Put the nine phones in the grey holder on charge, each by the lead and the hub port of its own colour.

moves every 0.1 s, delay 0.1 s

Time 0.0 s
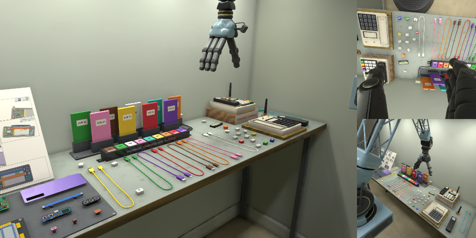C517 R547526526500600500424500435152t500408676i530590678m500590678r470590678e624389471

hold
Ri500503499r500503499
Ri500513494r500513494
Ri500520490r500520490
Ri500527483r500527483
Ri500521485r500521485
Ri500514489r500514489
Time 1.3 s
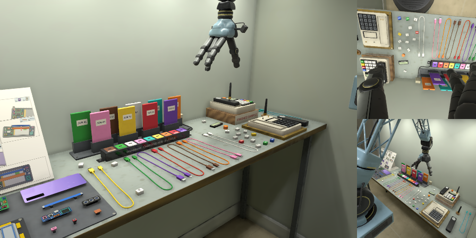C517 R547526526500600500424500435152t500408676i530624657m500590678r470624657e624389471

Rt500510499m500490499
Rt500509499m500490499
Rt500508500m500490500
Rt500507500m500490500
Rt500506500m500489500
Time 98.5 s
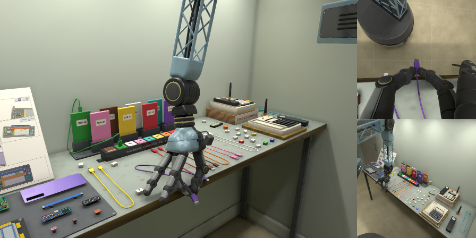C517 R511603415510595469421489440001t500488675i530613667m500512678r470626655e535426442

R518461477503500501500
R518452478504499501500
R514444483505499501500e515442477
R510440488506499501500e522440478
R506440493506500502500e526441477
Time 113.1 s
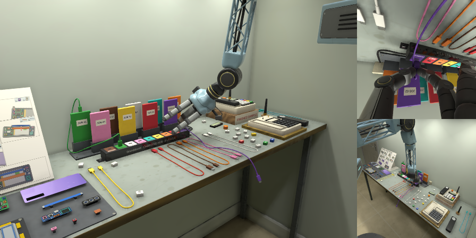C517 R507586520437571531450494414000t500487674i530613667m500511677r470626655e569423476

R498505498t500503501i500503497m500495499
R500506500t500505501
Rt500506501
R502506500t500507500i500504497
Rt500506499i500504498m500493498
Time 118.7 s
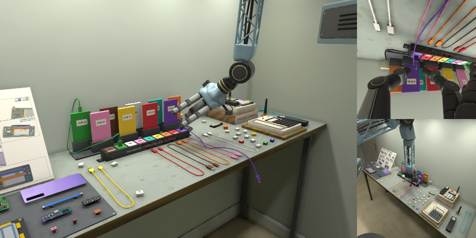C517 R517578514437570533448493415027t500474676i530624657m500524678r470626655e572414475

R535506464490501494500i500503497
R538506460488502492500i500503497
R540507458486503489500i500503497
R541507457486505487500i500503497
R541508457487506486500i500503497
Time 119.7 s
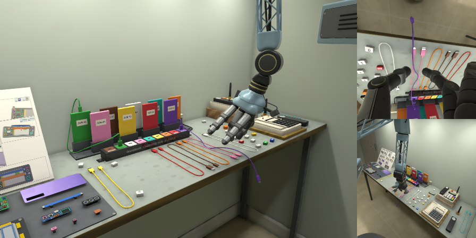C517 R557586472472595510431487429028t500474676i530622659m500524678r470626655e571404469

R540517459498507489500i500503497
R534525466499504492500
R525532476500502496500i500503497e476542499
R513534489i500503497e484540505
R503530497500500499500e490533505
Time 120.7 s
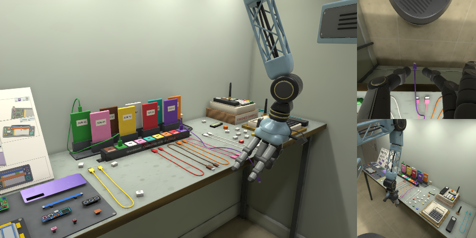C517 R576605453488599508423497436028t500474676i530619662m500524678r470626655e553426463

Ri500503497
R500500500i500503497
R498504502500498497500i500503497
R496508505500496493500i500503497
R494512506499493488500i500503497
R494513507499491485500i500503497
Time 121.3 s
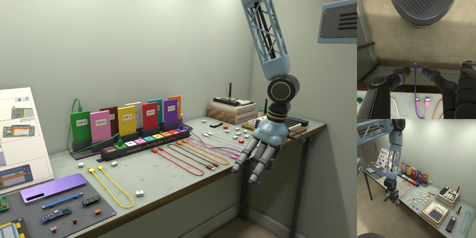C517 R576607454493599508425500434028t500474676i530615665m500524678r470626655e550427460

R493512508498491485500i500504497
R491511508498493488500i500504497
R492508508499496492500
R494506507i500503497
R496503504i500503497
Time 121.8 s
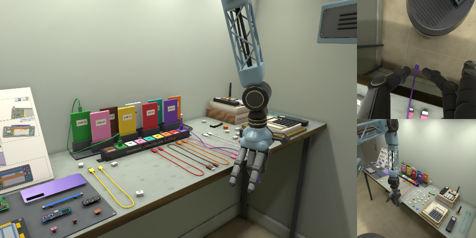C517 R572613458513599506436513424028t500474676i530617663m500524678r470626655e539431449

Ri500503497
Ri500507494
Ri500507494
hold
hold
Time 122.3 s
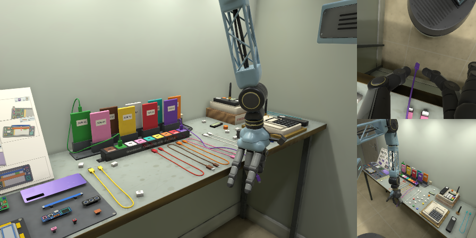C517 R571614459514599506436514424028t500474676i530624657m500524678r470626655e538431448

Rt500507501m500496501
hold
Rt500507500m500496500
Rt500509499m500494499
Rt500510498m500494499
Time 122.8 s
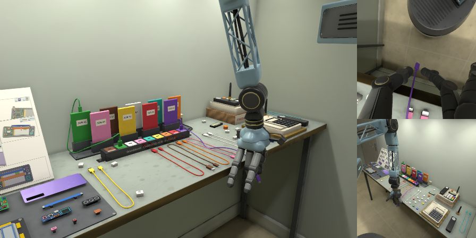C517 R571614459514599506436514424017t500480676i530626656m500521679r470626655e538431448

Rm500494500
Rm500494499
Rt500504500m500494499
Rt500504499m500493498
Rt500505499m500493498
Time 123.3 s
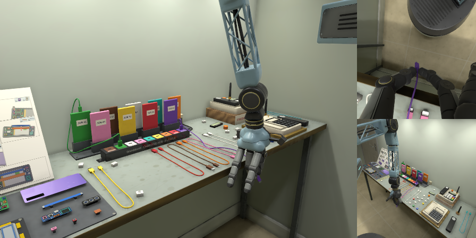C517 R571614459514599506436514424002t500488675i530626656m500514678r470626655e538431448

Rt500506499m500492497
Rm500491496
R500497500t500505498
R501485498
R503469497t500503497m500491497
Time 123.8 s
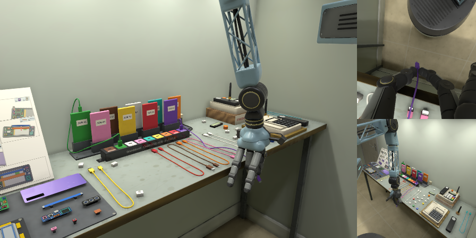C517 R571613459514599506436514424001t500490676i530626656m500514679r470626655e538431448

R503454497
R503445497
R501441499
R499440502
R496440505
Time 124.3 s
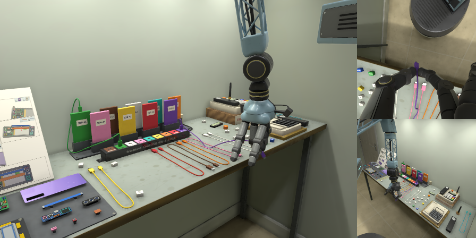C517 R572587458513599506436514424001t500488675i530626656m500512678r470626655e545407444

R495441506
R493442508500499500500
R492442509
R488442512500498500500
R483441514501497500500e539454477
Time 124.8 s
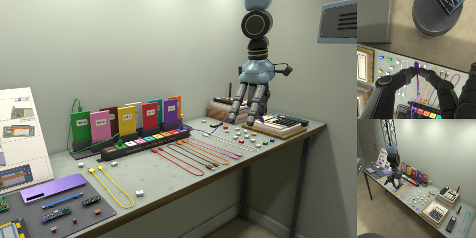C517 R569559461513599507437514424001t500488675i530626656m500512678r470626655e563376436

R477442517501496501500e538459477
R470444519500495502500e536466482
R465448522500495502500e534474488
R461452524500494503500e529482494
R457457525499494505500e524489500
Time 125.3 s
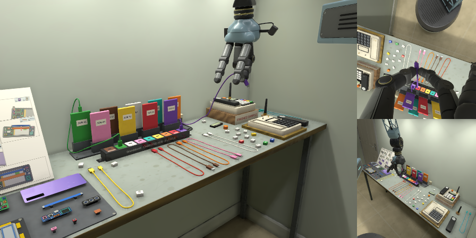C517 R554527471509599509443513419001t500488675i530626656m500512678r470626655e583356426

R452463525498493506500
R448471526498493508500
R444479525498492509500
R443487523498492511500
R441496521499491513500
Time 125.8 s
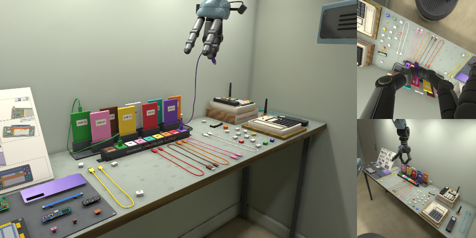C517 R530512482498600506452505412001t500488675i530626656m500512678r470626655e591354430

R441505521500491514500
R441512522501490514500
R445519526501491515500
R452525532502491515500
R466531540503492514500e503543550
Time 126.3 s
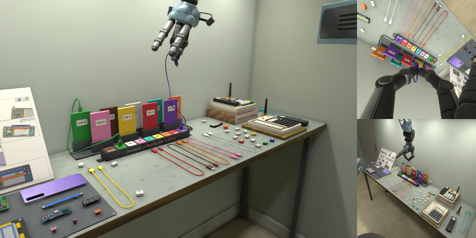C517 R499515493475597503468495405001t500488675i530626656m500512678r470626655e588367448

R482536547504493513500e512546552
R495540551503494510500e518549552
R506542552502497506500
R511542549
R512541542
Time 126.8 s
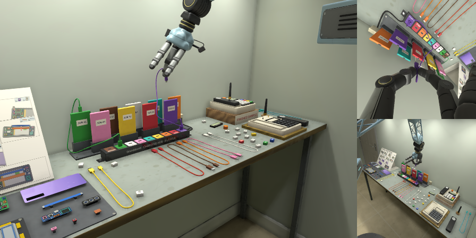C517 R490533517459591503480494402001t500488675i530626656m500512678r470626655e592390473

R512537535
R511531527
R508521517
R504510507
hold
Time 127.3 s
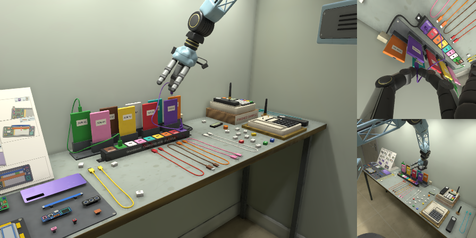C517 R495550534458591503480494402001t500488675i530626656m500512678r470626655e596408485

hold
hold
hold
hold
hold
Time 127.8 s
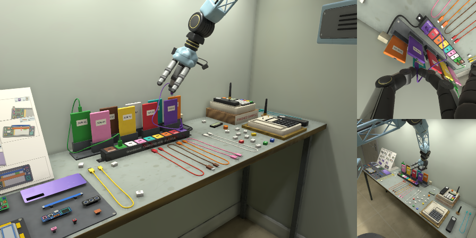C517 R495551534458591504479494402001t500488675i530626656m500512678r470626655e596409485

R499502499499501500500
R498504499
R498506500498502500500
R498505500
hold
R500501499
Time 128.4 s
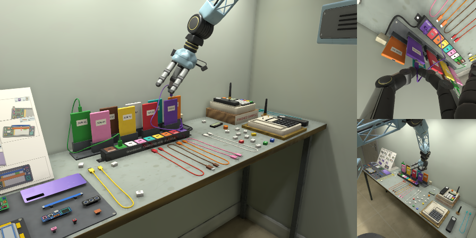C517 R495552534458591503477492403001t500488675i530626656m500512678r470626655e595411485

hold
hold
hold
R501500500499499502500
R502500501499498504500
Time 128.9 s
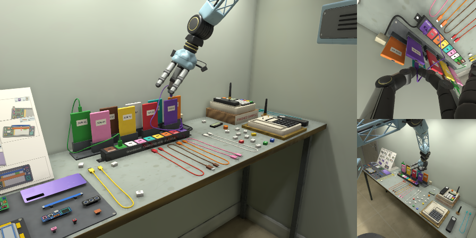C517 R495553534458591503477492403001t500488675i530626656m500512678r470626655e595411485

R503501502499498505500
R502500501500497504500
R501500500500498503500
R500500499
hold
